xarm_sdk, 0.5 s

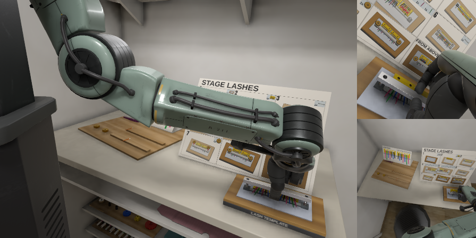R 98 -551 43, 10 -6 -99, 79 -60 12, 2, tips 22 40 128, 24 69 131, 8 54 76, -13 51 67. Base. Camera -353 -259 384, 94 -8 -32, -8 -100 3
arm.set_servo_cartesian([97.8, -551.1, 43.0, 173.2, -0.8, 52.9])
arm.set_gripper_position(13)
arm.move_thumb(22.3, 40.3, 128.3)
arm.move_index(24.4, 68.5, 130.6)
arm.move_middle(8.3, 54.0, 76.2)
arm.move_ring(-13.4, 51.4, 67.3)
base.move(0.0, 0.0, 0.0)

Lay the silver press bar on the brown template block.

arm.set_servo_cartesian([98.1, -550.3, 41.2, 173.1, -0.8, 51.8])
arm.set_gripper_position(0)
arm.move_thumb(23.3, 47.0, 125.7)
arm.move_index(25.4, 61.7, 127.1)
arm.move_middle(8.3, 54.0, 76.1)
arm.move_ring(-13.4, 51.5, 67.2)
base.move(0.0, 0.2, 0.0)
